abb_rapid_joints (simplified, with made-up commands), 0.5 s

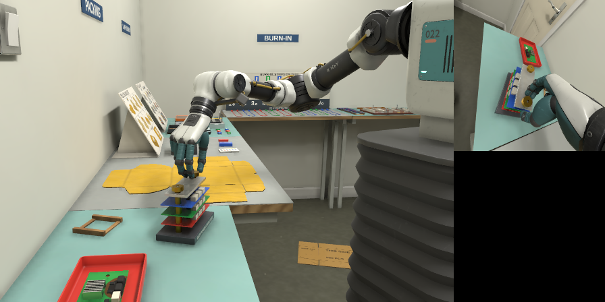R joints -1 62 116 71 -64 -14, 427 -368 929, -1 -2 -100, 81 59 -1, 35, tips 15 21 124, 23 72 125, 6 71 125, -10 40 65, -21 39 60. Torso joints 364. Base. Camera 757 499 1190, -42 -88 -22, -90 43 0
MoveAbsJ [-1.0,61.8,116.3,70.8,-64.4,-13.9], v10, fine, tool0;
g_MoveTo 35.4;
Set_thumb [14.7,21.2,124.4];
Set_index [23.4,71.7,125.4];
Set_middle [6.0,71.4,124.9];
Set_ring [-9.6,40.5,65.4];
Set_little [-21.4,39.1,59.5];
Set_torso [364.5];
Set_base [0.0,0.0,0.0];

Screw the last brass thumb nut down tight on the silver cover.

MoveAbsJ [25.2,43.8,93.4,83.5,-108.5,-70.8], v300, fine, tool0;
g_MoveTo 35.2;
Set_thumb [14.8,20.9,124.4];
Set_middle [6.0,72.4,124.9];
Set_ring [-9.6,40.0,65.7];
Set_little [-20.9,38.9,59.6];
